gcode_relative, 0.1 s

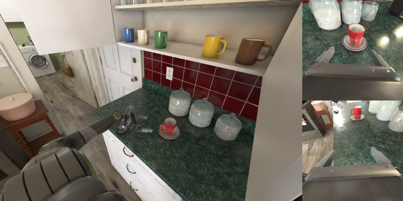R 502 -118 135, 16 88 -45, 98 -18 0, 110. L 538 483 107, 77 -45 -45, -50 -87 0, 110. Camera 120 63 678, 61 57 -55, 68 -73 0

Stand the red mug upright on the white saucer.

T2 G91 G1 X-3.4 Y3.1 Z4.4 A0.0 B0.0 C0.0 S110.0
